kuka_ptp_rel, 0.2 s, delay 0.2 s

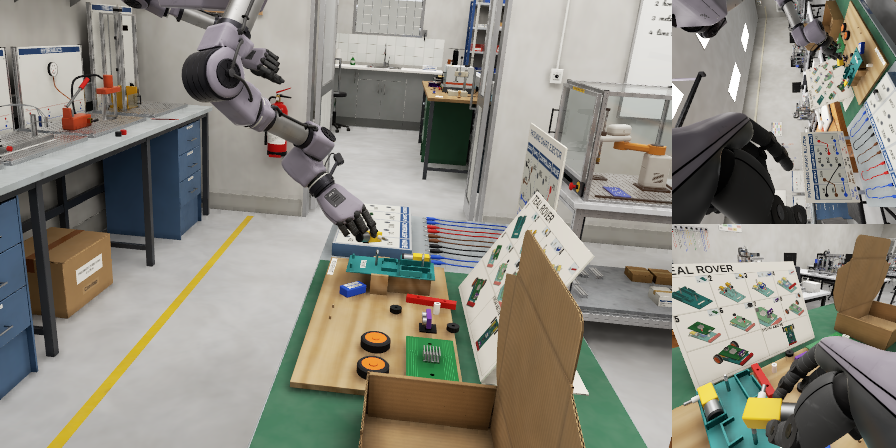R joints -42 14 108 135 59 -37, 189 -385 151, 55 -12 -83, -16 -99 4, 9, tips 15 30 124, 22 63 125, 5 46 62, -12 43 56, -28 40 51. L joints -24 75 109 158 -45 -159, 397 311 430, 75 -44 -50, 33 90 -30, 23, tips 15 -20 124, 23 -73 126, 5 -43 74, -11 -40 66, -27 -37 59. Torso joints 789. Base. Camera -695 -1337 597, 61 73 -31, 78 -62 6

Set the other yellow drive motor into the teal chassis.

R: PTP_REL {A1 5.36, A2 -0.44, A3 -3.90, A4 0.45, A5 6.51, A6 2.76}
R: GRIP(0.0)
L: GRIP(22.4)
